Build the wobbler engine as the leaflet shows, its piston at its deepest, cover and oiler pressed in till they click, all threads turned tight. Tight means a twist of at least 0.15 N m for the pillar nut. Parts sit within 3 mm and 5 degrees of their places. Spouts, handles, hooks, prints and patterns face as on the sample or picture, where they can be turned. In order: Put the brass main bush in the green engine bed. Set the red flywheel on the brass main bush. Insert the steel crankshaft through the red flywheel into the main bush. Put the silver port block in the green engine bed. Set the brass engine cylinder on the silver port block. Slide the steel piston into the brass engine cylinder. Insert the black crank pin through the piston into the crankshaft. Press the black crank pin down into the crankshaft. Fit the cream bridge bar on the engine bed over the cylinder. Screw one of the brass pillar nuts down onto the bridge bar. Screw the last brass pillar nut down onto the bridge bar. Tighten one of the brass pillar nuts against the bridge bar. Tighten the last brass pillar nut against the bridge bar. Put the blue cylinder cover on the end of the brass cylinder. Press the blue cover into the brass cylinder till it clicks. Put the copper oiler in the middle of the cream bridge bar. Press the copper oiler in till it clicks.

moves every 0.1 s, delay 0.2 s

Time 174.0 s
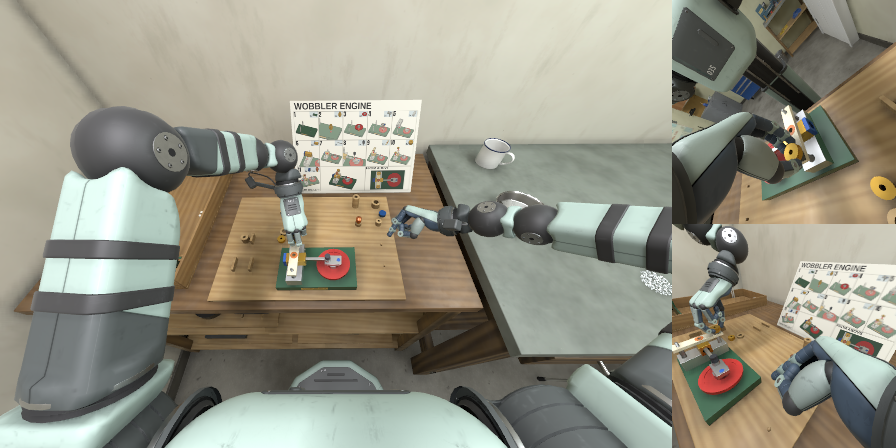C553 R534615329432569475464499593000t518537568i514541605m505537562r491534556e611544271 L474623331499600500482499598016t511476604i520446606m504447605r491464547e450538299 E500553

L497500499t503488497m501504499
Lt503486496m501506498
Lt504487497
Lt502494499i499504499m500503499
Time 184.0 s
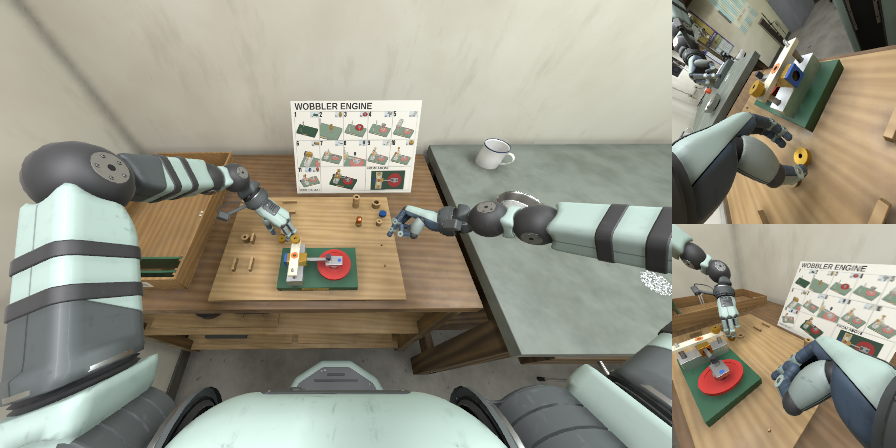C553 R534615329432569475464499593000t518537568i514541605m505537562r491534556e611544271 L460640344499600500406499533035t513484605i520437605m505437605r492467555e424548300 E500553

L500507498t500496500i500502500r499500500
Lt500502500i500500501r500500501
Lt500502500i500500501
Lt500499500i500501500m500501500
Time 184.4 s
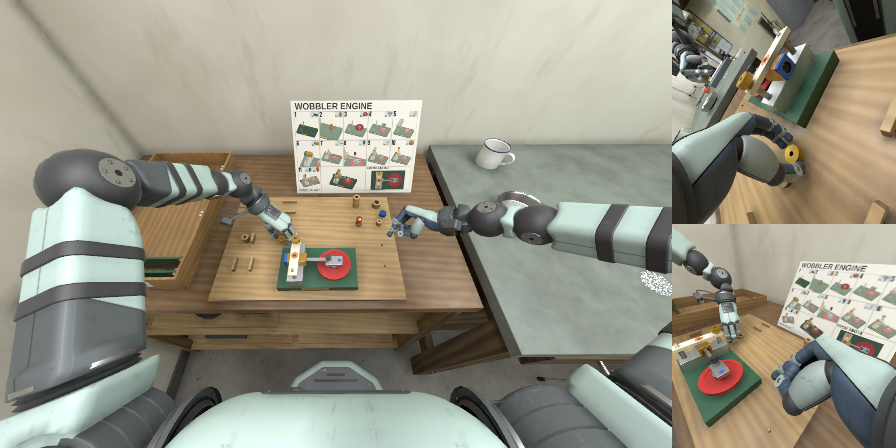C553 R534615329432569475464499593000t518537568i514541605m505537562r491534556e611544271 L460644344499600500406499533029t513481604i520439605m505438605r492466555e424551301 E500553

Lt500496500i500505499m500504500
L499500499i500507499m500504500
Lt500496500m500504500
Lt500496500i500504500m500504500
L500499499i500504500m500504500
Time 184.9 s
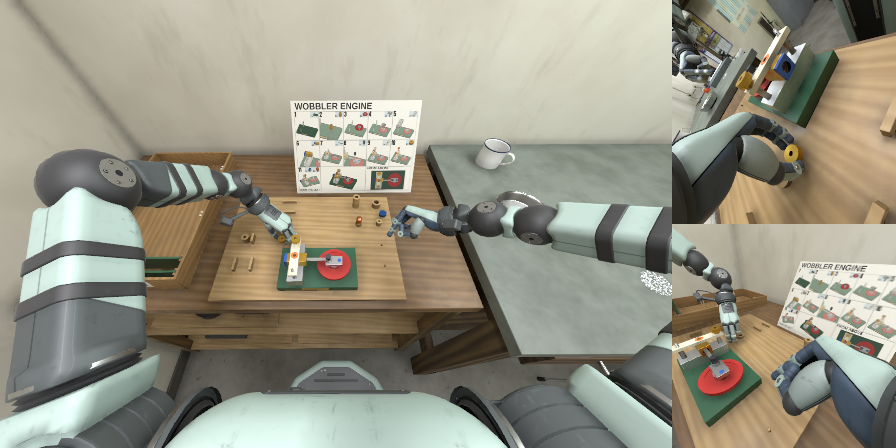C553 R534615329432569475464499593000t518537568i514541605m505537562r491534556e611544271 L460645344499600500406499533024t513479604i520443605m505441605r492466556e424552301 E500553

Lt500501500i500499500m500504500
Lm500502500
Lt500495499i499502500r500500499
Lt501491498i499504499m500501499r500500497
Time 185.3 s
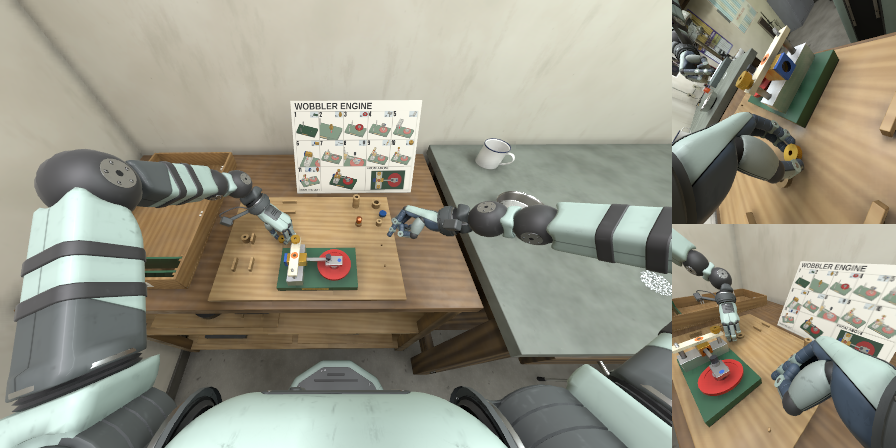C553 R534615329432569475464499593000t518537568i514541605m505537562r491534556e611544271 L460645344499600500406499533019t513478605i520446605m505445605r492466556e424552301 E500553

Lt500494499i500503500
Lt500495499i500503499m500502499
Lt500494499m500503499r500500498
Lt501493499i499504499r500500498
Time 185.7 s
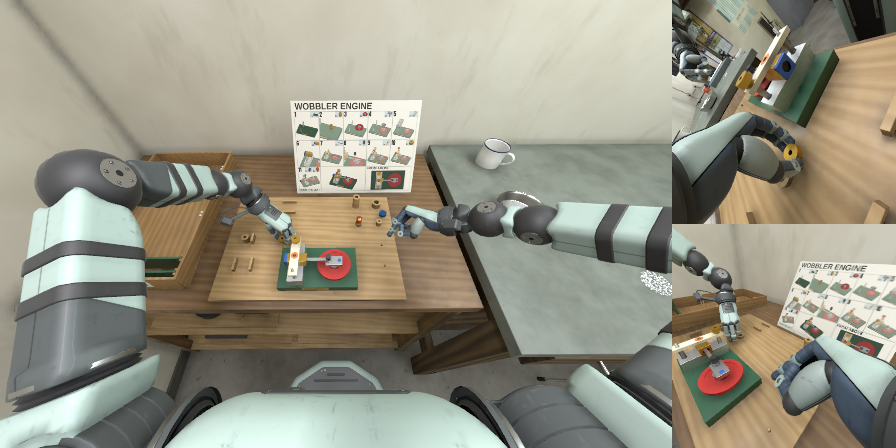C553 R534615329432569475464499593000t518537568i514541605m505537562r491534556e611544271 L460645344499600500406499533018t513476604i520446605m505445605r492466553e424552301 E500553

Lr500500498
Lt501493498m500503499r500500498
Lr500500498
Lr500499498
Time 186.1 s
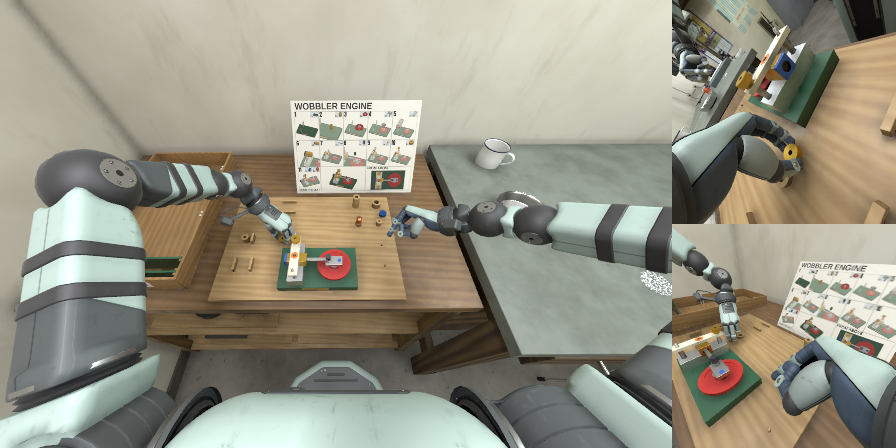C553 R534615329432569475464499593000t518537568i514541605m505537562r491534556e611544271 L460645344499600500406499533018t513476605i520446605m505445605r492466551e424552301 E500553

hold
hold
L500492498500499500500
L500483498500498500500
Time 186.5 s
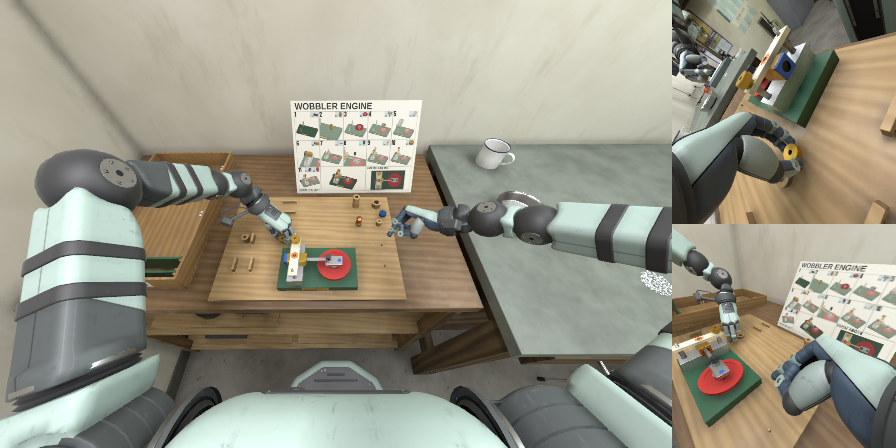C553 R534615329432569475464499593000t518537568i514541605m505537562r491534556e611544271 L460645344499600500406499533018t513476604i520446605m505445605r492465549e424552301 E500553

L501469496500495499500
L502459492500492499500
L505453486500487500500
L507456479500484500500
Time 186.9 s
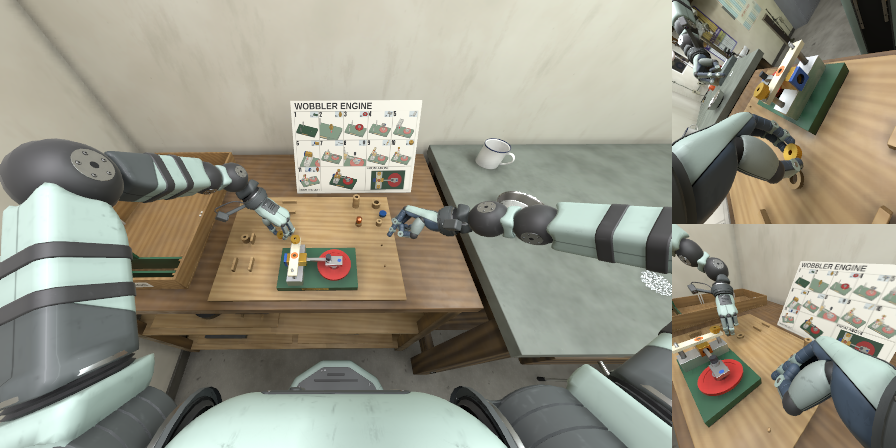C553 R534615329432569475464499593000t518537568i514541605m505537562r491534556e611544270 L460635343499600500404500528018t513476604i520446605m505445605r492465549e422547298 E500553

L509463475500482500500i499505499r499499499
L510472473500481500500t501492498m500504498
L510479472499481500500t501491498i499506499
L511485471499481500500
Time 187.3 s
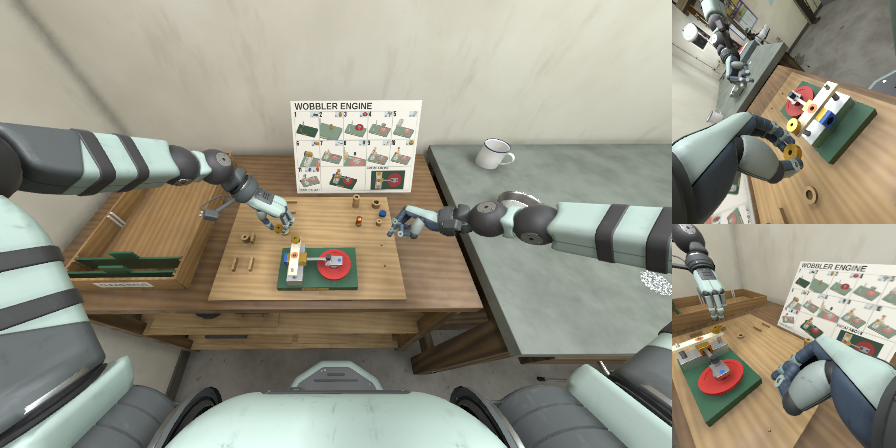C553 R534615329432569475464499593000t518537568i514541605m505537562r491534556e611544271 L463620336500600500400500508018t513476604i520446605m505445605r492465548e417531286 E500553

L511490470500481500500m500504499r500500499
L511494470500482500500i500505498
L511499471500481500500
L511503472500481500500
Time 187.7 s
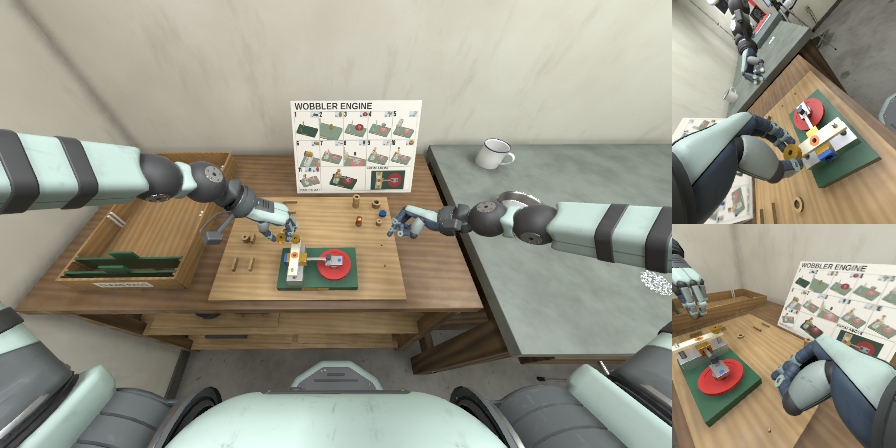C553 R534615329432569475464499593000t518537568i514541605m505537562r491534556e611544271 L468612323500600499403500475017t513476604i520446606m505446605r491464547e414521273 E500553

L510509475500481500500
L508513479500482499500
L505514487500487499500
L502512494500493500500
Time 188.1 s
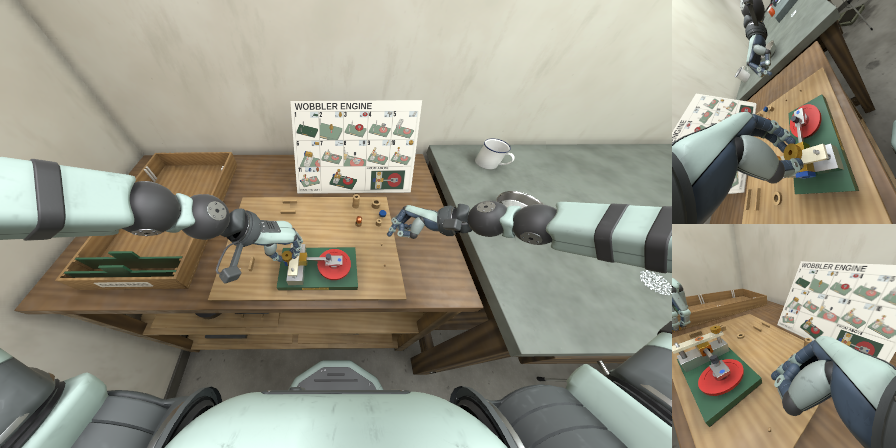C553 R534615329432569475464499593000t518537568i514541605m505537562r491534556e611544271 L473615312501600499414500449017t513476604i520447605m505446605r491464547e414517266 E500553

L500507498
hold
hold
hold
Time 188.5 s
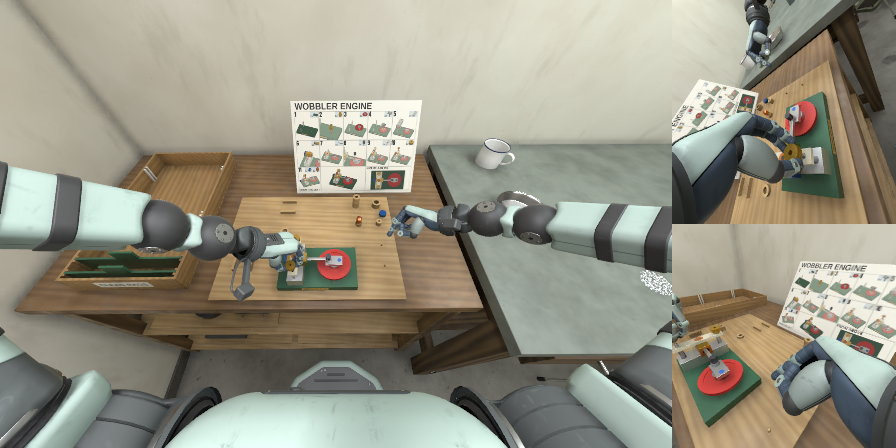C553 R534615329432569475464499593000t518537568i514541605m505537562r491534556e611544271 L474619310501600499419500441017t513476604i520447605m505446605r491464547e416517268 E500553

L500501499499500500500
L500503500498500499500
hold
hold
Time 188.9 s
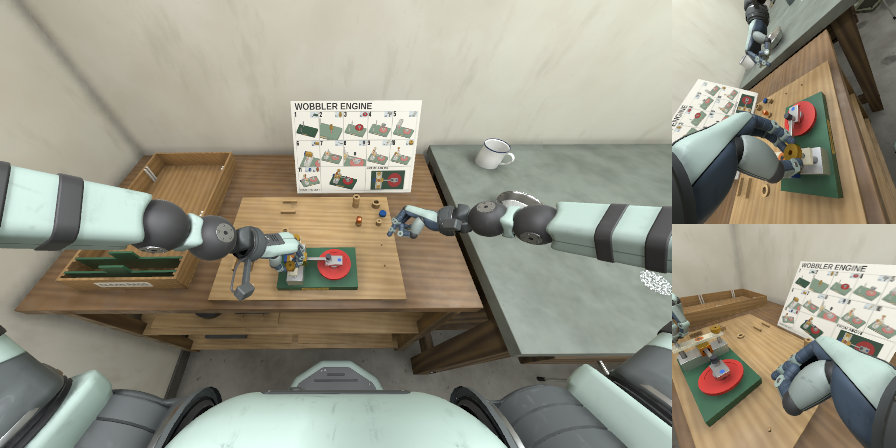C553 R534615329432569475464499593000t518537568i514541605m505537562r491534556e611544271 L474620310501600498419500441017t513476604i520447605m505446605r491464547e416517269 E500553

hold
hold
L500502498500500501500
L500504498500500502500
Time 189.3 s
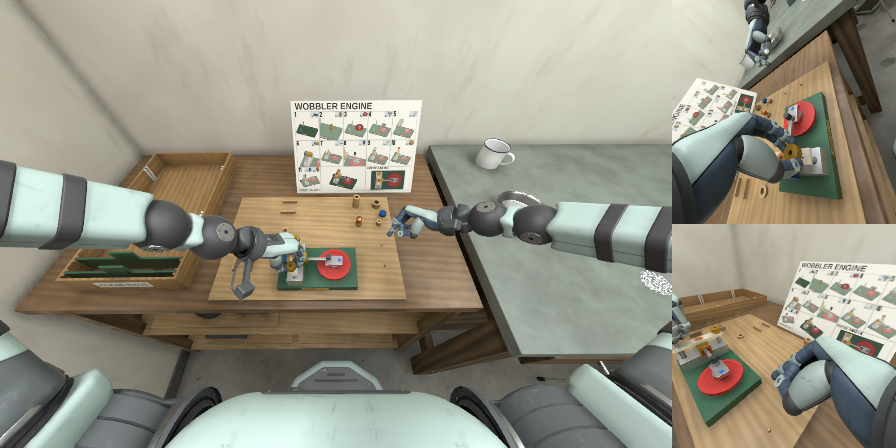C553 R534615329432569475464499593000t518537568i514541605m505537562r491534556e611544271 L474620310502600497419500441017t513476604i520447605m505446605r491464547e416518269 E500553

L500505499t502490498
L500505499
hold
L499500498
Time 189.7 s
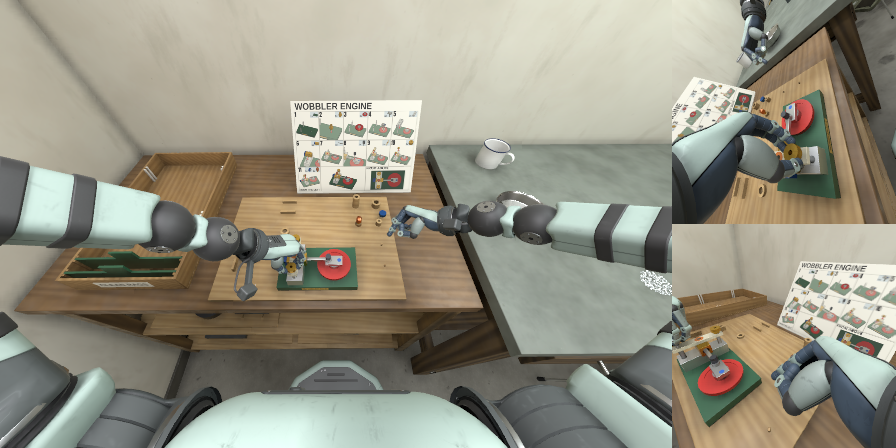C553 R534615329432569475464499593000t518537568i514541605m505537562r491534556e611544271 L474622310500600497419498441017t513476604i520446605m505446605r491464547e417518271 E500553

hold
hold
L499500498501523500500t502489497i498507498m500505498
L499500498502545499500t502487496i498508498m500506498
L498500499501554499500
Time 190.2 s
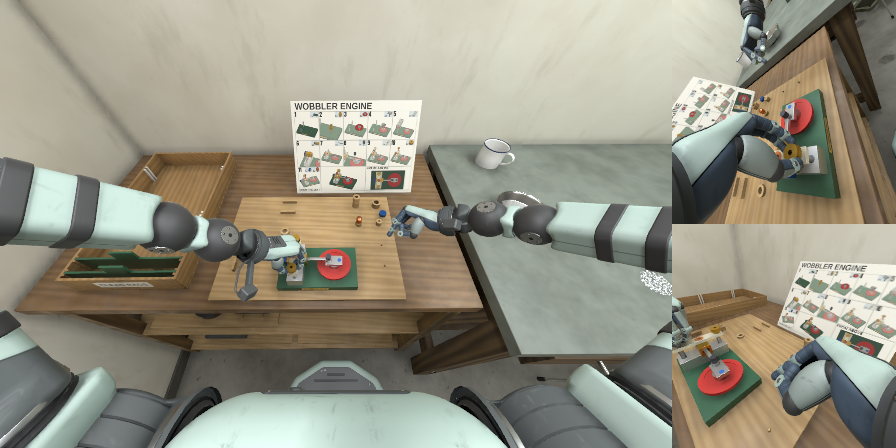C553 R534615329432569475464499593000t518537568i514541605m505537562r491534556e611544271 L474622310500600497419498441017t513476605i520446605m505446605r491464547e417518271 E500553

L498500499501555500500t502489497i499507498m500505498
L499500499500555500500t501491498
L499500498500555500500t501490497m500506498
L499500498500556500500t501488496i499508497
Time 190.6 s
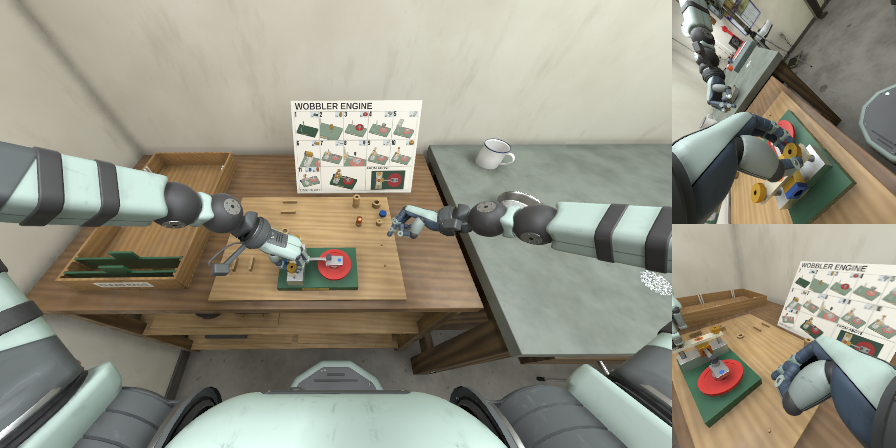C553 R534615329432569475464499593000t518537568i514541605m505537562r491534556e611544271 L474622310499600500401499510017t514475604i520445606m505445605r491464547e417523278 E500553

L499500498500555500500t501487496m500506498
L499500498500555500500i499508498
L499500498500555500500
L499500498500554501500
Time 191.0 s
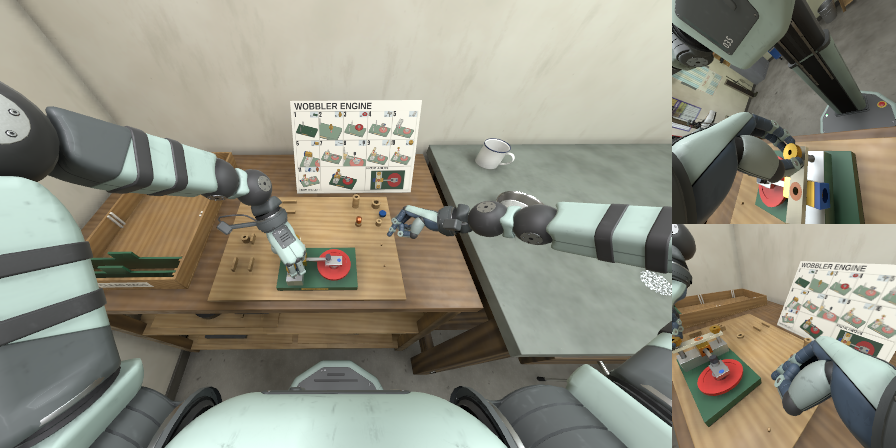C553 R534615329432569475464499593000t518537568i514541605m505537562r491534556e611544271 L474623310499600501440499580016t514475604i520446605m505446605r491464547e435524287 E500553

L499500498500551501500
L498500498500532500500
L498500499500512499500
hold
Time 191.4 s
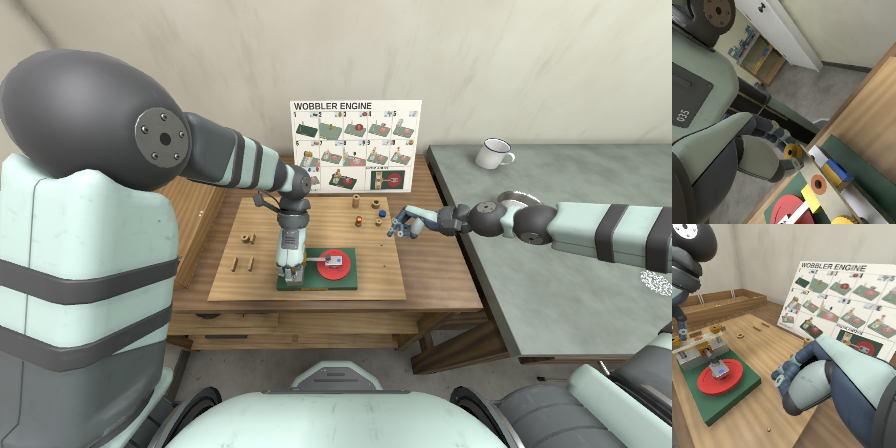C553 R534615329432569475464499593000t518537568i514541605m505537562r491534556e611544271 L474623309498600501515499599016t514476604i520447605m505446605r491464547e464524285 E500553

hold
L499499499t500490497i499506498m500504498
Lt501497499i500502499m500501499
Lt501500500i500499500m500499500
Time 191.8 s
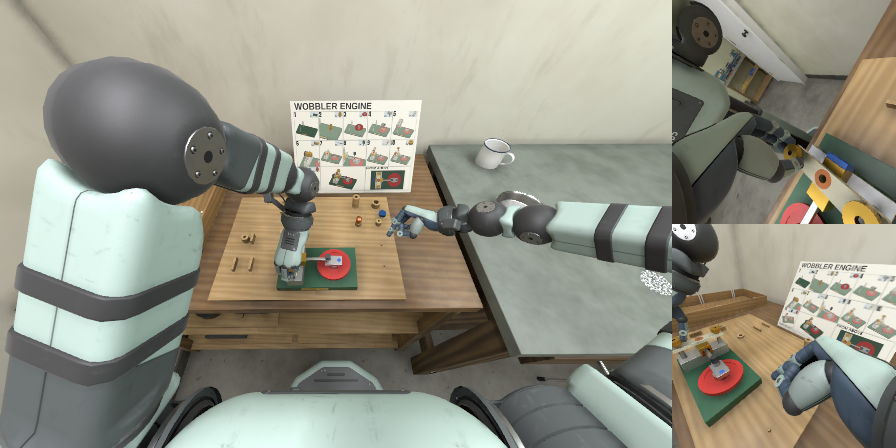C553 R533615329432569475464499593000t518537568i514541605m505537562r491534556e611544271 L474623310500600501526499597016t513476604i520447605m505446605r491464547e468524284 E500553

L499499499501496500500t501500500
L499499499501477500500t501501500i500499500
L499500499500457500500i500499500m500499500e437501517
L497500499499447499500t500503500i500497500m500497500
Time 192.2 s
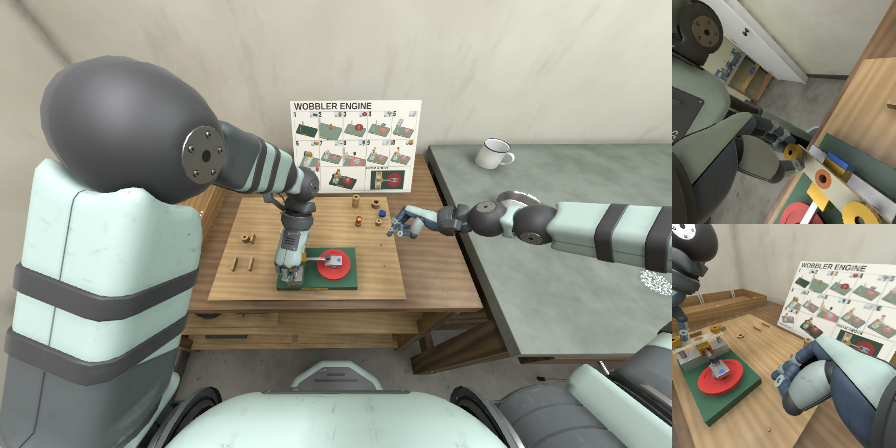C553 R534615329432569475464499593000t518537568i514541605m505537562r491534556e611544271 L474623310499600502523499597019t514477605i520445605m505445605r491464547e467524284 E500553

L496500499500446499500t500505500i500495500m500495500r500501502
L498499498500444500500t499503500r500502505
L500499498500444500500r500502506
L501499498500445500500t499500500
